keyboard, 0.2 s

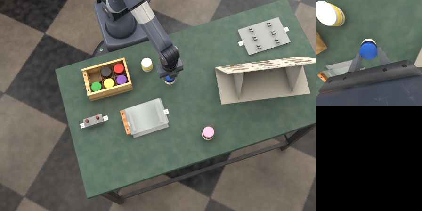R -17 1565 683, 0 100 0, 94 0 35, 47. Base. Camera 1652, -4 94 33, 100 5 0

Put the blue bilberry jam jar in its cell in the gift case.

> a9 r7 q1 x10
